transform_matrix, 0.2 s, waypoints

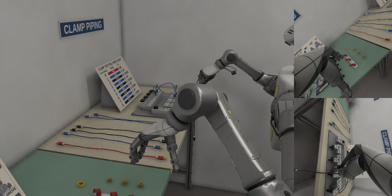R 550 -451 1012, 50 -34 -80, 55 83 -1, 0, tips 17 41 134, 17 63 135, 7 49 67, -11 47 60. L 402 528 1052, 0 0 -100, -100 0 0, 104, tips 9 10 133, 25 -112 135, 7 -113 135, -11 -113 131. Base. Camera 120 1146 1469, 43 -85 -32, -89 -45 -1
right matrix: -0.668 0.552 0.499 0.550 0.437 0.834 -0.337 -0.451 -0.603 -0.007 -0.798 1.012; gripper: 0.000; thumb: 0.017 0.041 0.134; index: 0.017 0.063 0.135; middle: 0.007 0.049 0.067; ring: -0.011 0.047 0.060
left matrix: 0.000 -1.000 -0.002 0.402 -1.000 0.000 -0.001 0.528 0.001 0.002 -1.000 1.052; gripper: 0.104; thumb: 0.009 0.010 0.133; index: 0.025 -0.112 0.135; middle: 0.007 -0.113 0.135; ring: -0.011 -0.113 0.131
base: 0.000 0.000 0.000

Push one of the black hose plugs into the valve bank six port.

right matrix: -0.571 0.670 0.475 0.588 0.515 0.742 -0.428 -0.470 -0.639 0.000 -0.769 1.017; thumb: 0.021 0.074 0.117; index: 0.024 0.029 0.117; middle: 0.007 0.048 0.068; ring: -0.011 0.046 0.061
left matrix: 0.000 -1.000 -0.002 0.403 -1.000 0.000 -0.002 0.528 0.002 0.002 -1.000 1.052
